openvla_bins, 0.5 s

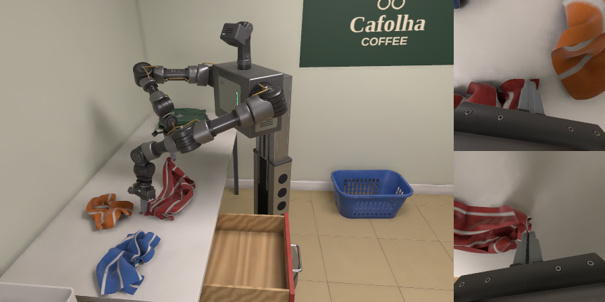R -285 32 1664, 4 89 46, -4 -46 89, 2. L -390 278 1472, -9 95 30, -77 -26 58, 0. Base. Camera 1723, -4 -89 -46

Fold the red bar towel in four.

128 128 128 128 128 128 1 125 128 128 128 130 129 8 128 128 128
